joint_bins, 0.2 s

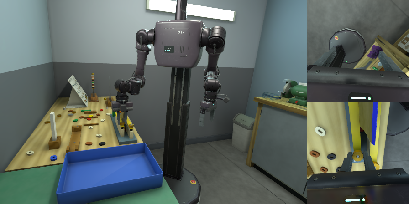R joints -5 10 -20 104 54 -99 106, 389 -205 882, -1 0 -100, -66 75 0, 27. L joints -47 -3 2 135 7 -88 59, 222 241 911, 0 0 -100, 93 -36 0, 110. Torso joints 870. Base. Camera 1185 283 1252, -90 -35 -26, -37 93 5

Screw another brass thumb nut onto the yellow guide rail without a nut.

126 127 130 130 114 129 104 88 128 128 128 128 128 128 128 255 128 128 128 128
